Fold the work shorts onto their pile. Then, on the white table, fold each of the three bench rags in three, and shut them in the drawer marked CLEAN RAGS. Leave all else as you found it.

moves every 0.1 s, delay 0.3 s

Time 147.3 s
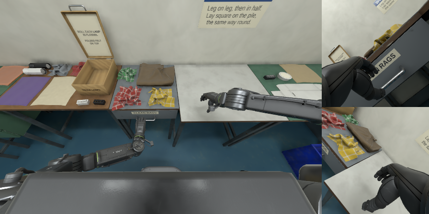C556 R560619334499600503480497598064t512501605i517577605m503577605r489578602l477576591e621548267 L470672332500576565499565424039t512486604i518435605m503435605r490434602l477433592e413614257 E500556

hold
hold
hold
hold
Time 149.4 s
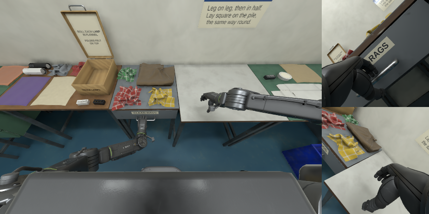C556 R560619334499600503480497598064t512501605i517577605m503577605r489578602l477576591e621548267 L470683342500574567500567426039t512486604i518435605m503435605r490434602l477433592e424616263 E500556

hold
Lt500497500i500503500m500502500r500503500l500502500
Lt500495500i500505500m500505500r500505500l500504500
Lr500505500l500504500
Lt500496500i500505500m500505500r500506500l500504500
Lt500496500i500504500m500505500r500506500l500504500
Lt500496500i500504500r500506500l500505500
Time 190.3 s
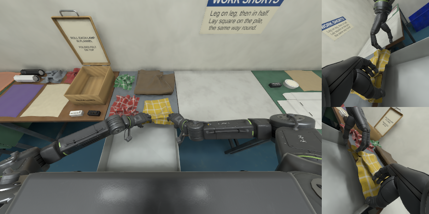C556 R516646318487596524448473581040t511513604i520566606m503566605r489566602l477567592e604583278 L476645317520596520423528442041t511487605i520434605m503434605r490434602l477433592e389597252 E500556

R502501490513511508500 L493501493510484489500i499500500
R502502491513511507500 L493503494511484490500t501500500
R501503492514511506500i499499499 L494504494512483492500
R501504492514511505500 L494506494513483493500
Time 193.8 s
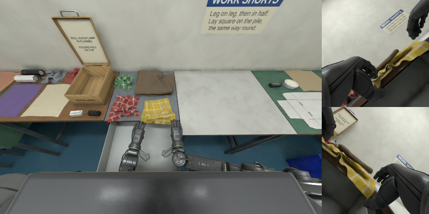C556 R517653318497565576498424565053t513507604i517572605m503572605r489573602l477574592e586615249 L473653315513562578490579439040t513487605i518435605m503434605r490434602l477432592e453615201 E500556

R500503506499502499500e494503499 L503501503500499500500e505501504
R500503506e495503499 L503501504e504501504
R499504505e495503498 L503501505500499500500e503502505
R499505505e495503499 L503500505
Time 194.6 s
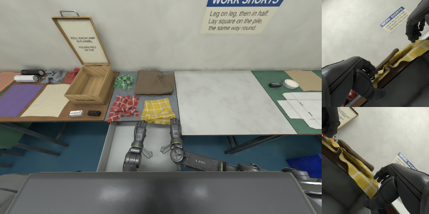C556 R516656322500567574500426567053t513507604i517572605m503572605r489573602l477574592e583617248 L475653318511562578491579439040t513487605i518435605m503434605r490434602l477432592e455616203 E500556

R499505504 L501500506e497503506
R500503504 L500500506e495504507
R500501505 L500500507e495504507
R500500506 L500499507e496504507
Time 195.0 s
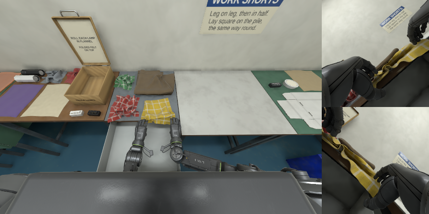C556 R517658323500567575499425567053t513507604i517572605m503572605r489573602l477574592e581617248 L476654320511562578491579439040t513487605i518435605m503434605r490434602l477432592e455617205 E500556

R500499506 L500499507e497503507
R499499506 L499499507e496503507
R499500505 L499500507e497503507
R499500505 L499500507e497503507
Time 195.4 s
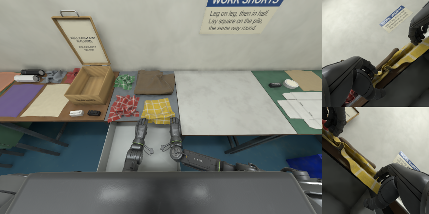C556 R517658325500567575500425567053t513507604i517572605m503572605r489573602l477574592e581617249 L476654322511562578491579439040t513487605i518435605m503434605r490434602l477432592e454618207 E500556

R500500504 L500499505e498502505
L500499503e498501503
R500499501
hold
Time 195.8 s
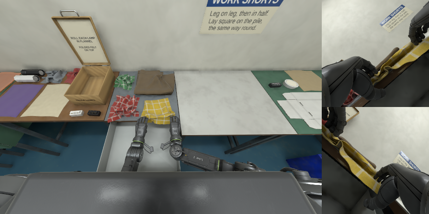C556 R517658327500567575500425567053t513507604i517572605m503572605r489573602l477574592e580617250 L476654325511562578491579439040t513487605i518435605m503434605r490434602l477432592e453619209 E500556

hold
hold
hold
L500499499501500500500
R500498499 L500499499502500500500
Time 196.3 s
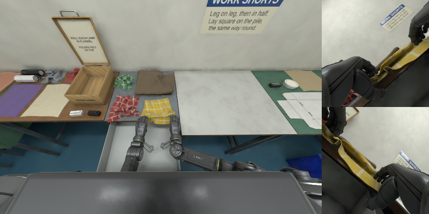C556 R517658328500567574500426567053t513507604i517572605m503572605r489573602l477574592e580617250 L476654325511562578491579439040t513487605i518435605m503434605r490434602l477432592e452619210 E500556

R501497500 L499499499503500500500
R502496500 L499499500504500499500e495502503
R503495502500501501500 L499499500505500499500e493502504
R503495503 L499499501506500499500
R503496505 L499499501505499499500
R503496506500500500500 L499499501505500500500e493502505
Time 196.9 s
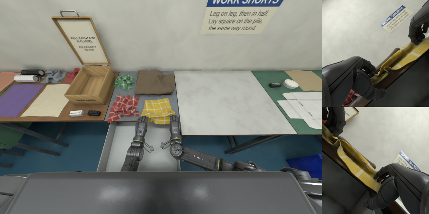C556 R517657328500567574500426567053t513507604i517572605m503572605r489573602l477574592e581617250 L476653325511559580492581441040t513487605i518435605m503434605r490434602l477432592e451620210 E500556

R503496506 L499499501505500499500e491503506
R503495504 L499499502505500499500
R502494503 L499499502505500499500
R502493502 L499499501504500500500
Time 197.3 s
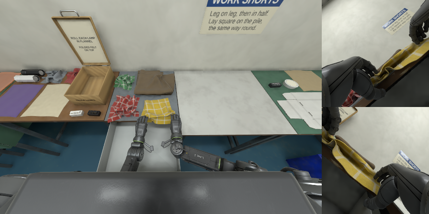C556 R518656329500567574501426567053t513507604i517572605m503572605r489573602l477574592e582616251 L476653326512554583492584446040t513487605i518435605m503434605r490434602l477432592e449620212 E500556

R501493501 L499499501504500500500
R501492500 L499499500503500500500
R500492499 L499498500503500499500
R500492499
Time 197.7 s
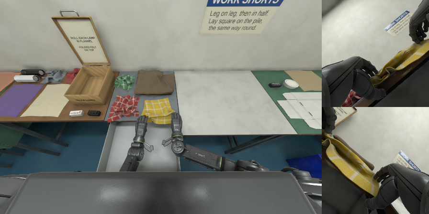C556 R519654331500567574500426567053t513507604i517572605m503572605r489573602l477574592e583616251 L476652327512550586493587450040t513487605i518435605m503434605r490434602l477432592e448621213 E500556

R500492499 L500498500
R500491500 L500499500501500500500
R500492500 L500499500
R500494500 L500499500501500500500
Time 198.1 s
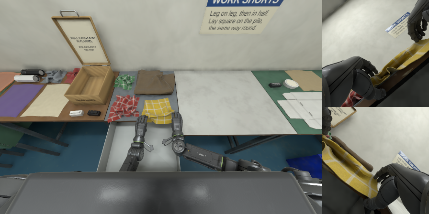C556 R519652331500567574500426567053t513507604i517572605m503572605r489573602l477574592e584615251 L475652327512547587494588453040t513487605i518435605m503434605r490434602l477432592e447621214 E500556

R500495499
hold
hold
hold
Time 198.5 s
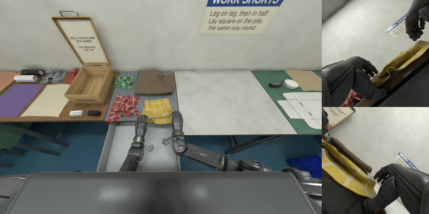C556 R519650331500567574500426567053t513507604i517572605m503572605r489573602l477574592e584615251 L476652327512547588494588454040t513487605i518435605m503434605r490434602l477432592e447621214 E500556

R500501498t500502500i500498500m500499500r500499500l500498500 L500500498t500499500i500501500m500500501r500501500l500501500
R500502497t500506500i500494500m500495500r500495500l500494500 Lt500495500i500505500m500504501r500505500l500505500
R499502496 L500501498
R499502496t500505500i500495500m500495500r500495500l500495500 Lt500495500i500504500m500505500r500505500l500505500
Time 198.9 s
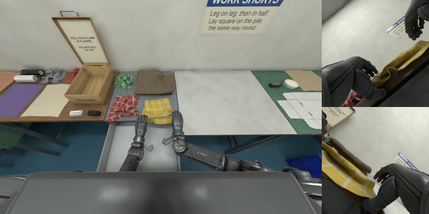C556 R519649331500567574500426567052t513507604i517572605m503572605r489573602l477574592e585615251 L476652327512547588494589454040t513487605i518435605m503434605r490434602l477432592e447621214 E500556

R499502496t500504500i500495500m500496500r500495500l500495500 L499501498t500495500i500504500m500506500r500505500l500505500
R500503496t500504500m500496500r500495500l500495500 Lt500496500i500504500m500506500r500505500l500505500
R500503496t500504500i500496500m500496500r500495500l500495500 Lt500495500i500504500m500506500r500505500l500505500
R500502496t500504500i500496500m500496500r500495500l500495500 L500500498t500495500i500504500m500506500r500505500l500505500
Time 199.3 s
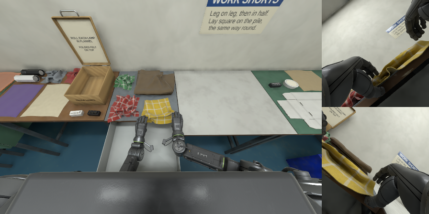C556 R519650330500567574500426567040t513513604i517565605m503566605r489566602l477566592e584615250 L476652327512547588494589454029t513481605i518440605m503440606r490441602l477439592e447621214 E500556

R500502496t500504500m500496500r500495500l500495500 L500501498t500495500i500504500m500506500r500505500l500505500
R500502496t500504500i500496500m500496500r500495500l500495500 L500501498t500495500i500504500m500506500r500505500l500505500
R500502496t500504500m500496500r500495500l500495500 L500501498t500495499i500504500m500506499r500505500l500505500
R500502496t500504500i500497500m500496500r500495500l500495500 Lt500495499i500504500m500506499r500505500l500505500
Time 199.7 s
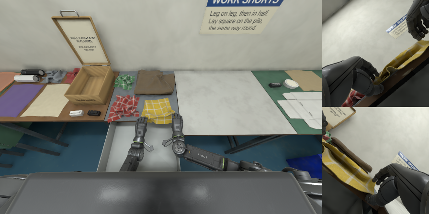C556 R519651329500567574500426567030t513517604i517560605m503561605r489560602l477560592e584615250 L476652326512547588494589454017t513476605i518445605m503447606r490447602l477445592e447621214 E500556

R499503496t500504500i500497500m500496500r500495500l500495500 L500501498t500495500i500504500m500506500r500505500l500505500
R499503496t500504500i500497500m500496500r500495500l500495500 Li500505500m500505500r500505500l500505500
R499503496t500504500i500496500m500496500r500495500l500495500 L500501498t500497500i500505500m500505500r500505500l500505500
R500502496t499504500m500496500r500495500l500495500 Lt500495500i500505500m500506500r500505500l500505500
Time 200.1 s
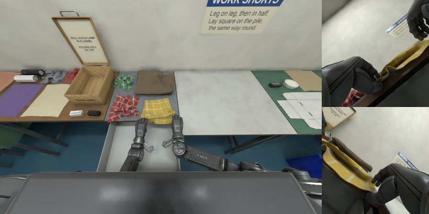C556 R519652328500567574500426567021t513522604i517556605m503556605r489554602l477554592e584616249 L476653326512546588494589454006t513470604i518450605m503454605r490453602l477451592e447621214 E500556

Rt499504500i500496500m500496500r500495500l500495500 Lt500494500i500506500m501507499r500506500l500505500
Rt500504500i500496500m500496500r500495500l500495500 Lt500493499i500507499m501503498l500505500
Rt500505500m500496500r500494500l500495500 L499501499499500500500t500492499i500509498
Rt500505500i500496500m500496500r500494500l500495500 Lt500491497i499506498m500506497
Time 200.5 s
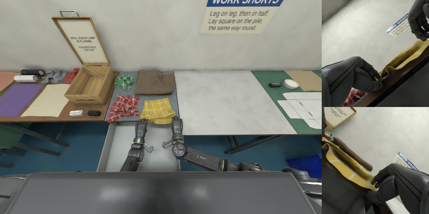C556 R519653327500567574500426567012t512527604i517552605m503551605r489548602l477548592e584616249 L476653326512546588494589454003t513470606i518453607m503456607r489458603l477457592e447621214 E500556

Rt500505500i500496500m500496500r500494500l500495500 Lt501485495i499509497m500508497r501504498
Rt500505500i500496500m500496500r500495500 Lt502479492i498511496m501510496r501505497
Rt500505500i500496500m500496500 Lt502478492i499512496m502510496
Rt500506500i500495500m500495500
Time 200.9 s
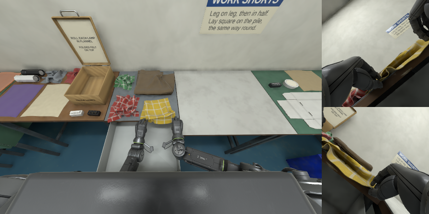C556 R519653327500567574500426567002t513532605i517547605m503546605r489541603l476542592e584616249 L476653326512547588493589454002t512470606i518455606m502456607r489459604l477461592e447621214 E500556

Rt500507500i500494500m500495500
Rt500508499i500493499m501494500 Lr501503499
Rt500506498i500496499m501497499
Rt501515496i499492497m501494497 L500503500
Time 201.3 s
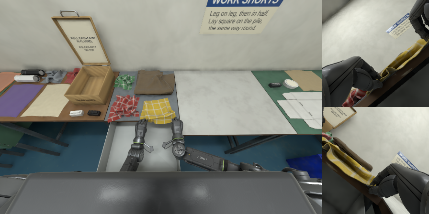C556 R519653327500567574500426567000t513533606i518546606m503544606r489538603l477540592e584616249 L475652326512546588494589454001t513469606i519455606m504457607r489460602l477461592e447621214 E500556

Rt501520493i499489496m501492496
Rt502523492i499487495
R499498500499499500500i499487495 L500500500498500500500
R499495500m500491496 L499496500496500501500
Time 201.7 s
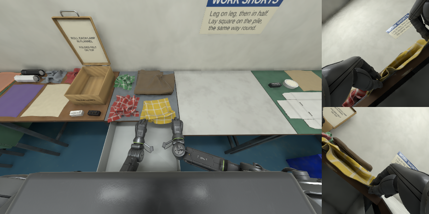C556 R519653327500567575500425567000t513534606i518545606m503544607r489538603l477540592e584616249 L475653326512546588494589454001t513469606i519455606m504457608r490460603l477461592e447621214 E500556

R499489499498499500500t501522492 L498490500493500501500
R500483499497500500500 L497484499491500501500
R500479498497500499500m501494497 L497479499490500501500t502479492
R500477498497500499500e508495503 L496477499490499501500
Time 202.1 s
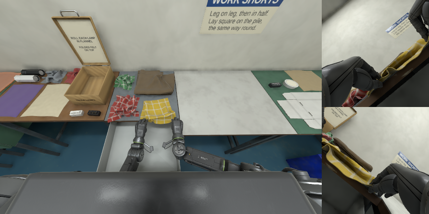C556 R519652326499568574500426568000t514535606i519544606m503541606r489538603l477540592e585615249 L475651326512549586493587451000t513468606i519456606m504457608r490461603l477461592e447621212 E500556

R500479498 L497479499491499501500
R500483498498500500500 L497484499492500501500
L498489499
R499494499
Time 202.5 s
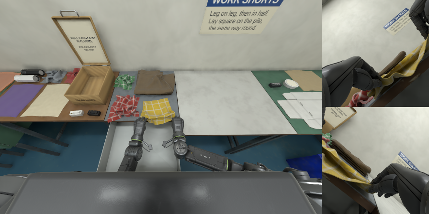C556 R519645326500570571499429570000t514535606i519544606m504541606r489538603l477540592e587614249 L474645326511559580492581442000t513467606i519457606m504458607r490463602l477461592e450619208 E500556

R499497499
hold
hold
hold
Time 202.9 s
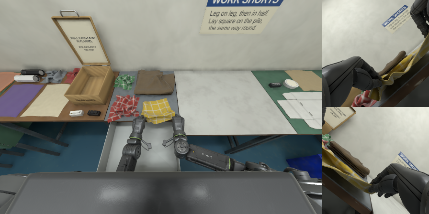C556 R519642326500571570499430571000t514535606i519544606m504541606r489538603l477540592e588614249 L474643325511562578491578438000t513467605i519457606m504458607r490463602l477461592e451618207 E500556

hold
L500499500
Le506499500
hold
Le510498499
hold
Le512498499
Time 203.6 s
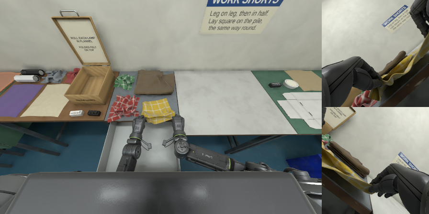C556 R519642326500571571499429571000t514535606i519544606m504541606r489538603l477540592e588613249 L474643326511562578491578439000t513467605i519457606m504458607r490463602l477461592e452618206 E500556

R500497500499500500500 L500498500499500500500
R500492501497499500500 L499492501496499500500
R500483503495499500500 L498483502493499501500
R501474504493499500500 L497472505489498501500e471505507
